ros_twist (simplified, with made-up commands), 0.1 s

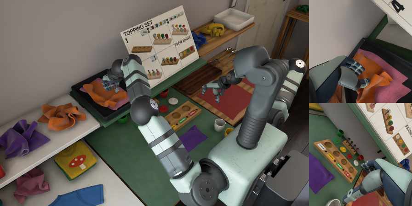R 400 -303 279, 0 0 -100, 100 -1 0, 81, tips 13 -11 103, 18 87 105, 3 90 106, -10 91 103. L 663 102 407, 0 1 -100, -100 1 0, 23, tips 12 -22 105, 18 -57 105, 3 -57 105, -11 -58 102. Base. Camera -126 573 1165, 54 -49 -69, -68 -73 -1

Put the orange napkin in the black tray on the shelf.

right_twist: {linear: {x: 0.000, y: 0.000, z: 0.000}, angular: {x: 0.00, y: 0.00, z: 0.00}}
right_gripper: {position: 0.080}
right_thumb: {thumb_x: 0.000, thumb_y: 0.000, thumb_z: 0.000}
right_index: {index_x: 0.000, index_y: 0.000, index_z: 0.000}
right_middle: {middle_x: 0.000, middle_y: 0.000, middle_z: 0.000}
right_ring: {ring_x: 0.000, ring_y: 0.000, ring_z: 0.000}
left_twist: {linear: {x: -0.004, y: 0.008, z: -0.068}, angular: {x: 0.00, y: 0.00, z: 0.00}}
left_gripper: {position: 0.036}
left_thumb: {thumb_x: 0.000, thumb_y: 0.000, thumb_z: 0.000}
left_index: {index_x: 0.000, index_y: 0.000, index_z: 0.000}
left_middle: {middle_x: 0.000, middle_y: 0.000, middle_z: 0.000}
left_ring: {ring_x: 0.000, ring_y: 0.000, ring_z: 0.000}
cmd_vel: {linear: {x: 0.000, y: 0.000}, angular: {z: 0.00}}
